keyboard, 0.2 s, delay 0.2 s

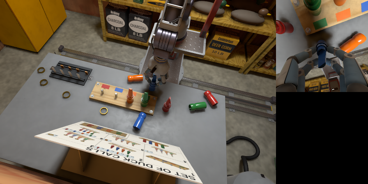R 127 663 486, 0 100 -1, -84 0 54, 25, tips 18 -21 146, 18 20 146, -18 13 144, -18 -13 145. Camera 1583, 5 85 53, 100 -6 0

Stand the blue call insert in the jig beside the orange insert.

> a16 r43 s6 q12 x15
